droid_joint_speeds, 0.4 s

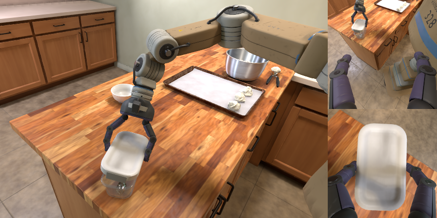R joints 97 73 -113 86 -47 30 125, 423 -410 100, 27 54 -80, 95 -28 14, 91, tips 0 -56 146, 0 52 147. L joints 138 47 -130 123 -6 38 -173, 302 72 344, -14 -82 -55, -99 15 3, 126, tips 0 75 146, 0 -74 147. Torso joints 605. Camera 406 3 526, -15 -81 -56, -99 13 7

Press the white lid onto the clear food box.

[-0.06, -0.06, -0.01, -0.08, 0.02, 0.04, -0.01, 0.39, 0.000, 0.000, 0.000, 0.000, 0.000, 0.000, 0.00, 0.00, 0.00, 0.00, 0.00, 0.00, 0.00, 0.00, 0.000, 0.000, 0.000, 0.000, 0.000, 0.000, 0.000]
